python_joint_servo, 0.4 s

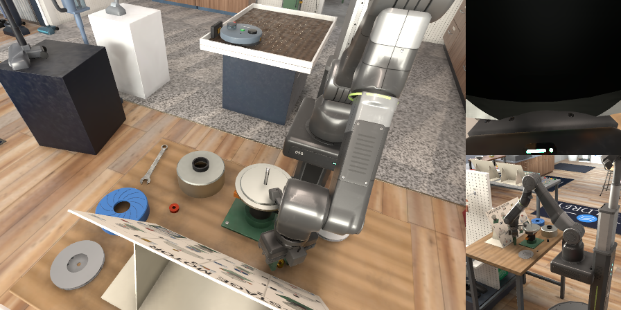R joints -5 51 89 0 40 141, 565 -24 14, 0 0 -100, -70 72 0, 29. Torso joints 453. Base. Camera 870 -35 614, -67 -26 -69, -40 92 4
arm.servo_j([-0.082, 0.886, 1.545, -0.004, 0.704, 2.455])
arm.gripper.move(0.029)
torso.move(0.453)
base.move(0.000, 0.000, 0.000)

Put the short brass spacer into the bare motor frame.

arm.servo_j([-0.084, 0.866, 1.545, -0.006, 0.727, 2.458])
arm.gripper.move(0.000)
